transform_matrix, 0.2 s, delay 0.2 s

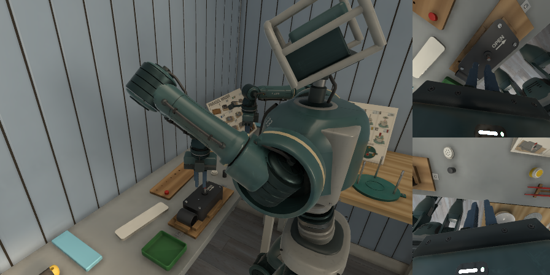R 327 -315 1027, 0 0 -100, 34 -94 0, 15. L 348 41 972, 0 0 -100, -88 -48 0, 15. Base. Camera -48 632 1494, 48 -76 -43, -84 -54 1
right matrix: 0.941 0.338 -0.004 0.327 0.338 -0.941 0.002 -0.315 -0.003 -0.003 -1.000 1.027; gripper: 0.015
left matrix: 0.481 -0.877 0.000 0.348 -0.877 -0.481 -0.003 0.041 0.002 0.002 -1.000 0.972; gripper: 0.015
base: 0.000 0.000 0.000

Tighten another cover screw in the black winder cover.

right matrix: 0.941 0.338 -0.004 0.327 0.338 -0.941 0.002 -0.315 -0.003 -0.003 -1.000 1.028
left matrix: 0.985 -0.171 0.003 0.356 -0.171 -0.985 0.001 0.062 0.003 -0.001 -1.000 0.972
